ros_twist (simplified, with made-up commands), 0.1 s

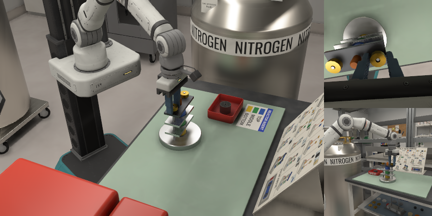R 705 -68 168, -1 0 -100, 30 -95 0, 32. Base. Camera 1519 -741 900, -65 50 -57, 64 77 -5

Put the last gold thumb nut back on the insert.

twist: {linear: {x: 0.001, y: 0.000, z: -0.003}, angular: {x: 0.00, y: 0.00, z: 2.08}}
gripper: {position: 0.043}
cmd_vel: {linear: {x: 0.000, y: 0.000}, angular: {z: 0.00}}
